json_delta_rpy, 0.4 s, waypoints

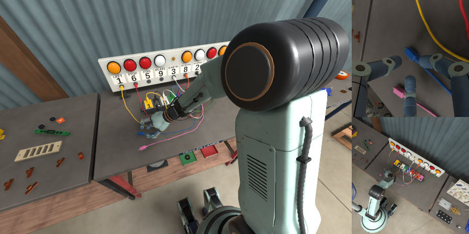R 443 215 45, 24 70 -67, -21 -63 -74, 29, tips 0 -22 147, 20 11 146, -20 11 146. Base. Head -18 50. Camera 54 186 567, 61 -20 -76, -31 -95 0

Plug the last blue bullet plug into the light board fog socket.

{"arm": {"position": {"x": 12.1, "y": 29.6, "z": -22.9}, "rotation": {"roll": 0.0, "pitch": 0.0, "yaw": 0.5}, "thumb": {"thumb_x": 0.0, "thumb_y": 0.6, "thumb_z": -0.5}, "index": {"index_x": -0.3, "index_y": -0.7, "index_z": 0.1}, "middle": {"middle_x": -0.7, "middle_y": -0.5, "middle_z": 0.0}}, "head": {"pan": 0.1, "tilt": 0.0}}
